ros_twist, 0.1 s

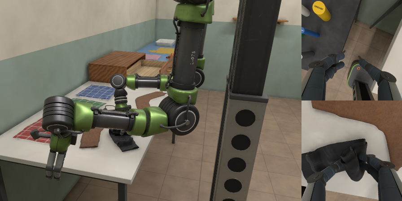R 405 -112 45, 11 -16 -98, 55 -82 19, 35, tips 0 -27 146, 12 25 147, -12 25 146. L 433 373 150, 20 6 -98, 26 -97 0, 34, tips 0 26 145, 12 -25 147, -12 -25 147. Base. Camera 21 938 642, 20 -91 -37, -97 -23 3

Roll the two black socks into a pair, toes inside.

right_twist: {linear: {x: -0.006, y: 0.006, z: 0.001}, angular: {x: 0.08, y: 0.05, z: -0.09}}
right_gripper: {position: 0.040}
right_thumb: {thumb_x: 0.000, thumb_y: -0.015, thumb_z: 0.000}
right_index: {index_x: 0.000, index_y: 0.015, index_z: 0.000}
right_middle: {middle_x: 0.000, middle_y: 0.015, middle_z: 0.000}
left_twist: {linear: {x: 0.000, y: 0.000, z: 0.000}, angular: {x: 0.00, y: 0.00, z: 0.00}}
left_gripper: {position: 0.034}
left_thumb: {thumb_x: 0.000, thumb_y: 0.000, thumb_z: 0.000}
left_index: {index_x: 0.000, index_y: 0.000, index_z: 0.000}
left_middle: {middle_x: 0.000, middle_y: 0.000, middle_z: 0.000}
cmd_vel: {linear: {x: 0.000, y: 0.000}, angular: {z: 0.00}}
